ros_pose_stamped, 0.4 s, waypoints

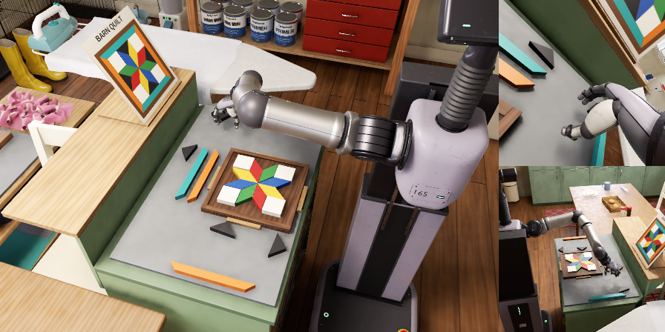R -171 -605 924, 2 8 -100, -20 -98 -9, 54, tips 13 6 105, 20 73 105, 5 73 105, -8 34 56. Base. Camera 870 -234 1846, -67 -19 -71, -27 96 0
pose: {position: {x: -0.1706, y: -0.6045, z: 0.9239}, orientation: {x: -0.994, y: 0.099, z: -0.007, w: 0.043}}
gripper: {position: 0.0541}
thumb: {thumb_x: 0.0129, thumb_y: 0.0062, thumb_z: 0.1048}
index: {index_x: 0.0196, index_y: 0.0729, index_z: 0.1053}
middle: {middle_x: 0.0055, middle_y: 0.0728, middle_z: 0.1052}
ring: {ring_x: -0.0083, ring_y: 0.0337, ring_z: 0.0557}
base: {forward: 0.0000, left: 0.0000, turn_left: 0.000}

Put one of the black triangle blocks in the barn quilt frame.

pose: {position: {x: -0.2595, y: -0.6683, z: 0.9132}, orientation: {x: -0.988, y: 0.156, z: 0.000, w: 0.000}}
gripper: {position: 0.0547}
thumb: {thumb_x: 0.0131, thumb_y: 0.0057, thumb_z: 0.1048}
index: {index_x: 0.0196, index_y: 0.0731, index_z: 0.1053}
middle: {middle_x: 0.0057, middle_y: 0.0735, middle_z: 0.1052}
ring: {ring_x: -0.0083, ring_y: 0.0337, ring_z: 0.0558}
base: {forward: 0.0001, left: 0.0001, turn_left: 0.000}
